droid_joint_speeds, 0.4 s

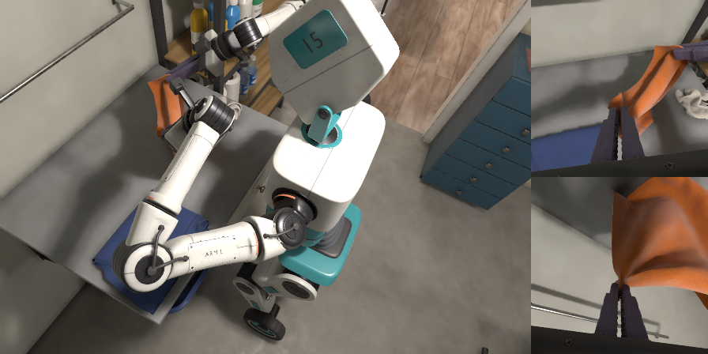R joints 112 37 -82 115 -106 68 51, 526 -22 477, 68 40 -61, -55 83 -6, 6. L joints 119 52 -72 130 -86 93 -103, 414 148 480, 62 -17 -76, -12 -99 12, 6. Torso joints 335. Base. Camera 3 602 1201, 16 -53 -83, -88 -45 12

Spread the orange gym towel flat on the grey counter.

[0.29, 0.09, 0.17, 0.22, 0.10, 0.38, 0.39, 0.94, 0.18, -0.07, 0.07, -0.14, -0.04, -0.01, -0.18, 0.94, -0.001, 0.000, 0.000, 0.000]
